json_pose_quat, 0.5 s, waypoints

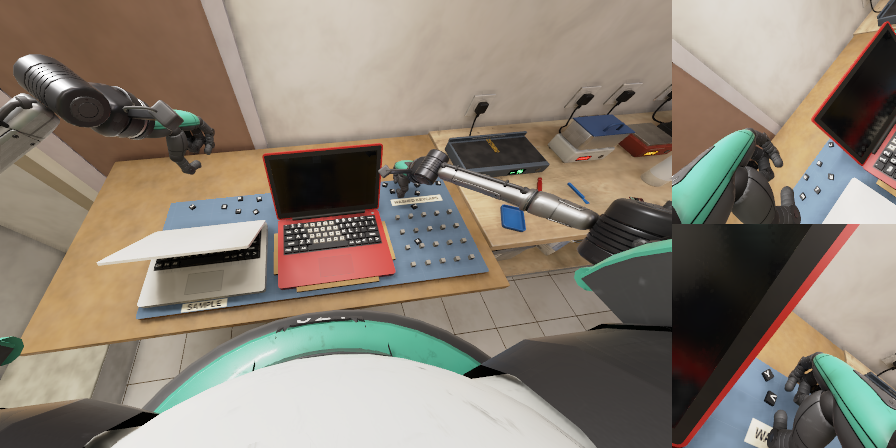R 542 -262 893, 1 0 -100, 100 -6 1, 14, tips 17 26 107, 17 67 107, 6 43 74, -9 40 66, -21 39 60. L 468 225 1126, 0 1 -100, -94 33 0, 15, tips 17 -26 106, 17 -68 107, 6 -44 74, -10 -40 66, -21 -39 59. Base. Head -7 58. Camera 71 -8 1465, 53 -6 -85, -11 -99 0
{"right": {"position": [0.542, -0.262, 0.893], "rotation": [0.004, 0.727, 0.687, 0.002], "gripper": 0.014, "thumb": [0.017, 0.026, 0.107], "index": [0.017, 0.067, 0.107], "middle": [0.006, 0.043, 0.074], "ring": [-0.009, 0.040, 0.066], "little": [-0.021, 0.039, 0.060]}, "left": {"position": [0.468, 0.225, 1.126], "rotation": [0.002, -0.580, 0.815, 0.003], "gripper": 0.015, "thumb": [0.017, -0.026, 0.106], "index": [0.017, -0.068, 0.107], "middle": [0.006, -0.044, 0.074], "ring": [-0.010, -0.040, 0.066], "little": [-0.021, -0.039, 0.059]}, "base": [0.000, 0.000, 0.000], "head": [-0.114, 1.004]}

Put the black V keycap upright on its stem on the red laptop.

{"right": {"position": [0.554, -0.259, 0.856], "rotation": [0.003, 0.722, 0.692, 0.001], "thumb": [0.017, 0.027, 0.106], "little": [-0.021, 0.039, 0.059]}, "left": {"position": [0.469, 0.225, 1.125], "rotation": [0.002, -0.579, 0.815, 0.004], "thumb": [0.017, -0.025, 0.106], "middle": [0.006, -0.044, 0.075]}, "head": [-0.113, 1.003]}
